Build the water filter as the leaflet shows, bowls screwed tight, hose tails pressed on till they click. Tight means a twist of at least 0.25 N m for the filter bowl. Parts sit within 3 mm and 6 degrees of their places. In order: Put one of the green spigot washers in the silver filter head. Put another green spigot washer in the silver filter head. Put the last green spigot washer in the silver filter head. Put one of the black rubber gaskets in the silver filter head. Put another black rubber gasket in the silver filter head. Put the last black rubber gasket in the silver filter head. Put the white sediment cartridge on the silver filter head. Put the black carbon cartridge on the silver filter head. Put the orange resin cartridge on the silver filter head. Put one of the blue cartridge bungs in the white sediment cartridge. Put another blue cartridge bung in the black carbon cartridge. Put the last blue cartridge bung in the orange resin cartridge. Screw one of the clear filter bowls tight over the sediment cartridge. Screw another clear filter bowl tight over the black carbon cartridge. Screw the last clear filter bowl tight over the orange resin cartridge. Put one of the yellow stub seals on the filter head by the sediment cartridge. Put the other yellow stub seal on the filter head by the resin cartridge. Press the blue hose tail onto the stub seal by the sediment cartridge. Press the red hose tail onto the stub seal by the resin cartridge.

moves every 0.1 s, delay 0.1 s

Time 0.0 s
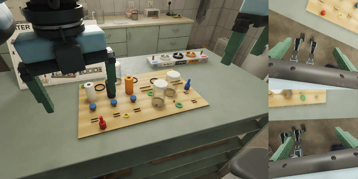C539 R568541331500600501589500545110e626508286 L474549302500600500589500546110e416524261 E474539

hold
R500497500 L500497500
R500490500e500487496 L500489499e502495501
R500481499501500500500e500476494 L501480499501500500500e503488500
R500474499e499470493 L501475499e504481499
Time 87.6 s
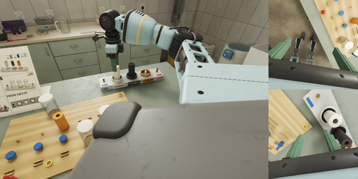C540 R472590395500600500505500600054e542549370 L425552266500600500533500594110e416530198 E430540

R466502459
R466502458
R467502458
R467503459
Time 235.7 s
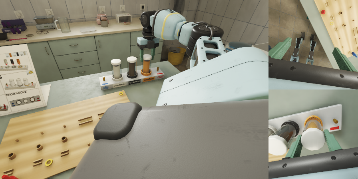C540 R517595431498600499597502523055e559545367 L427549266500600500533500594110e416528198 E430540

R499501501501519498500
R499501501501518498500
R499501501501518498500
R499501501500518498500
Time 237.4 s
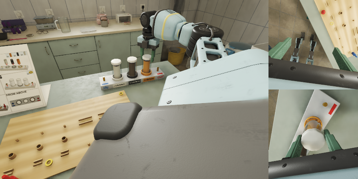C540 R517595431499600500586501449055e559545366 L427549266500600500533500594110e416528198 E430540

R499500500500499500511
hold
hold
hold
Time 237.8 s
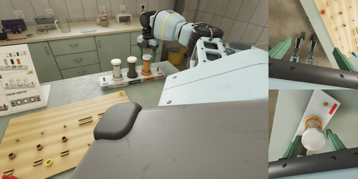C540 R517595431499600500586501450066e559545366 L427549266500600500533500594110e417528198 E430540

hold
R500491500e501493500 Le500496499
R499481499
R494474493500498500500
R488474485499495500500
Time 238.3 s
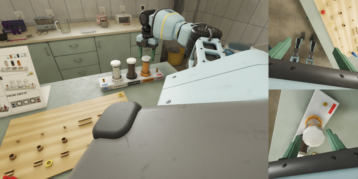C540 R515592431499600500587501450066e558546367 L425552266500600500533500594110e415530198 E430540

R482479480500491500500
R478491475500486500469
R477498473500483500500
R477502473499483500500
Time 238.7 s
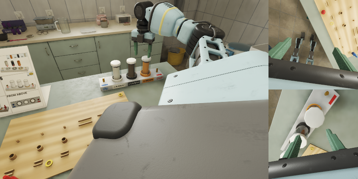C540 R507584421499600501594501466051e560544366 L426552266500600500533500594110e416530198 E430540

R476505472499483500500
R476507473500483500500
R476510473499484500500
R476513472499484500500
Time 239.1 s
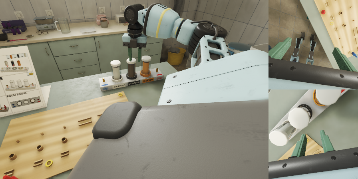C540 R497587409500600500600500491035e560544366 L426551266500600500533500594110e416530198 E430540

R477516473500483500500
R477518473500483500500
R477524473499484500500
R478531475499485500500
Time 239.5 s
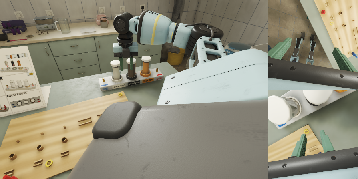C540 R487594396500600500599500517035e557546367 L426551266500600500533500594110e416530198 E430540

R482536480500490501500
R488536486500495501500
R494529493
R498520498500500500500
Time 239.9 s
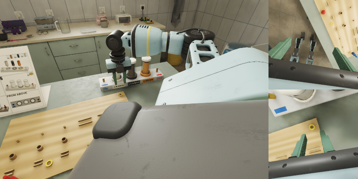C540 R480610388500600500595500530035e554550368 L426551266500600500533500594110e416530198 E430540

R500510500
hold
hold
R501508499
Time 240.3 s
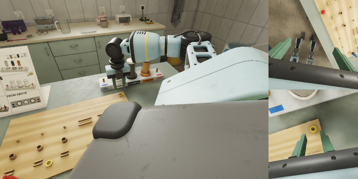C540 R480614388500600500596500529035e554550368 L426551266500600500533500594110e416530198 E430540

R501516499
R500521499
R500522499
R500519499
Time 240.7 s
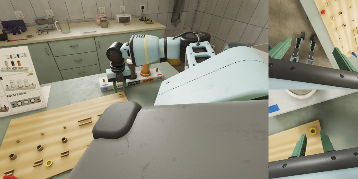C540 R480621387500600500596500529035e553552368 L426551266500600500533500594110e416530198 E430540

R500513500
R501506500
R501502500
hold
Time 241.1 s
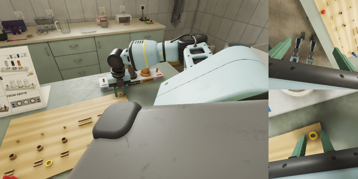C540 R480625387500600500596500529035e552552368 L426551266500600500533500594110e416530198 E430540

R500500500500500500483
hold
hold
hold
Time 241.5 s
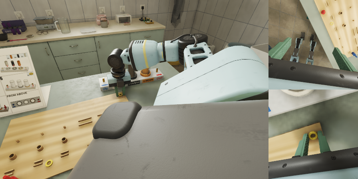C540 R480625387500600500596501529022e552552368 L426552266500600500533500594110e416530198 E430540

hold
hold
R500490500
R498480501500499500500
R493471505500496500500
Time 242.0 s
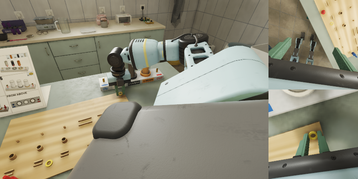C540 R480621387500600500595501530022e553552368 L426551266500600500533500594110e416530198 E430540

R488467509500493500500
R485470512500488499500
R483476513500484499500
R483482513500483500500e481508503
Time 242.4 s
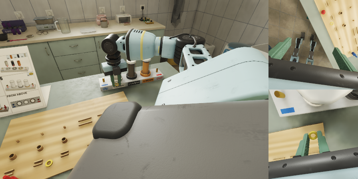C540 R473608392500600500589500546022e547555370 L426551266500600500533500594110e416530198 E430540

R484485513500483500500e479505503
R484487513500483500500
R483489513500483500500
R483491514500483500500
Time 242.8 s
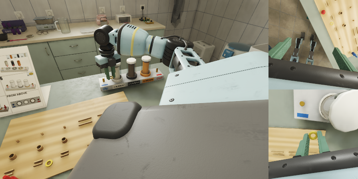C540 R466602398500600500573500568022e537557370 L426551266500600500533500594110e416530198 E430540

R484493514500482500500
R484495513500482500500
R484496513501483500500
R484499513501483500500
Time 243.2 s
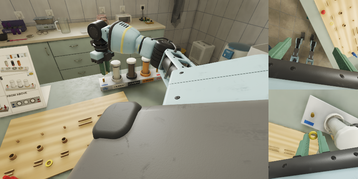C540 R459599404500600500552500585022e526559370 L426551266500600500533500594110e416530198 E430540

R483503513500483500500
R483511513500485500500
R485517512501489501500
R491520508501494500500
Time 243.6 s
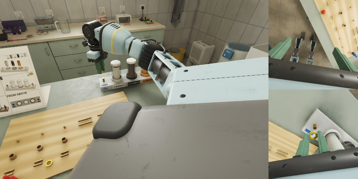C540 R451603410500600500532500595022e516560368 L426551266500600500533500594110e416530198 E430540

R497518504
R500511501
R500503500500500501500
hold
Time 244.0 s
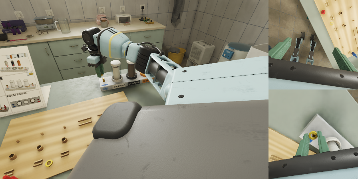C540 R451608411500600501531499595022e514562368 L426551266500600500533500594110e416530198 E430540

hold
R506505498
R511510497499500499500
R508513498
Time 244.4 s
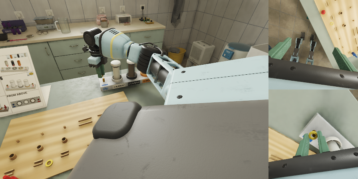C540 R453610410500600500531500595022e517563368 L426551266500600500533500594110e416530198 E430540

R502514499
R500514499
R500513500
R500512500
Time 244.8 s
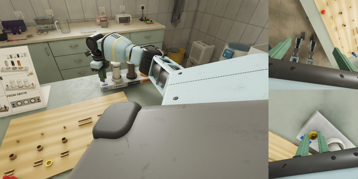C540 R454616410500600500531500595022e518565368 L426551266500600500533500594110e416530198 E430540

R500511500
hold
R500503500
R500503500500500500500
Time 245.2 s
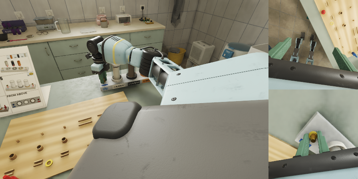C540 R453619410500600500531500595022e518566368 L426551266500600500533500594110e416530198 E430540

hold
hold
R500500500500500500500
hold
hold
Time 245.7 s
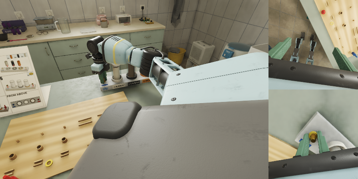C540 R453618410500600500530500595022e518566368 L426551266500600500533500594110e416530198 E430540

hold
R500500500500500500514
R500500500500500500508
hold
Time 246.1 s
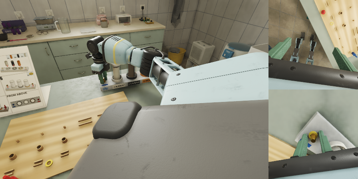C540 R453618410500600500531500595030e518566368 L426551266500600500533500594110e416530198 E430540

hold
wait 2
R500492500
R499482498
R496475487
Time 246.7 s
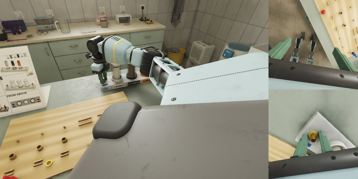C540 R453616410500600500531500595030e519565368 L426551266500600500533500594110e416530198 E430540

R493474473500501499500
R489480461499504499500
R487489453499506500505
R487496449500506500500
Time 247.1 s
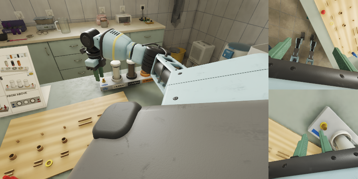C540 R450606396500600500534500594030e521564369 L426551266500600500533500594110e416530198 E430540

R487498448500506500500
R486499448499507500500e494503499
R486500448499507500500e490503498
R486501448500506500500
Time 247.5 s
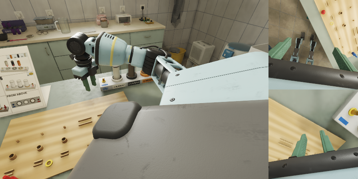C540 R445605373500600500543500590035e520566368 L426551266500600500533500594110e416530198 E430540

R486501448500506500500
R486503448499507500500
R486503448499507500500e477508493
R486503448499506500500e476501493
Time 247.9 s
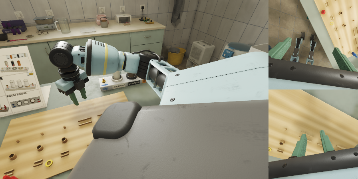C540 R439606350500600500552500585035e511570365 L426552266500600500533500594110e416530198 E430540

R487503448500506500500e474499492
R487503448500507500500e472498490
R487505448500507500500e469502487
R486505449500506500500e468504484
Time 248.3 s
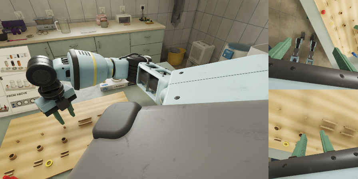C540 R434608327500600500561500579035e498570361 L425552266500600500533500594110e416530198 E430540

R487507449499506500500e467500483
R487506452499506500500e469499482
R489508457500504500500e472505481
R492510470
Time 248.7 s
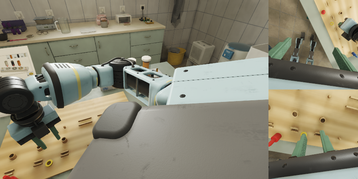C540 R428611305501600500568500574035e485571352 L426551266500600500533500594110e416530198 E430540

R496511484
R498507494
R500502498
hold
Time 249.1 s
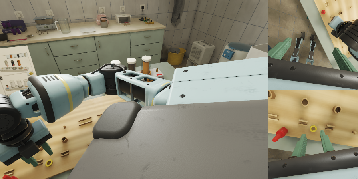C540 R427614298500600500568500573035e482572350 L426551266500600500533500594110e416530198 E430540

R500500500
R500502500
R500508501
R501514501
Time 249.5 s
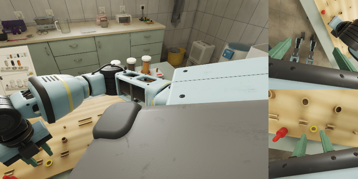C540 R427615298500600500568500573035e483573350 L426551266500600500533500594110e416530198 E430540

R501519501
R501520501
R500517500
R500512500
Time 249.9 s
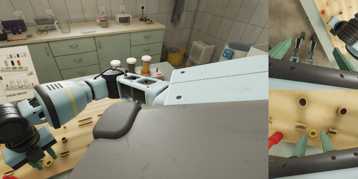C540 R427623298500600499568500573035e484577349 L426551266500600500533500594110e416530198 E430540

R500507500
R500502500500501501500
hold
R500500500500500500483
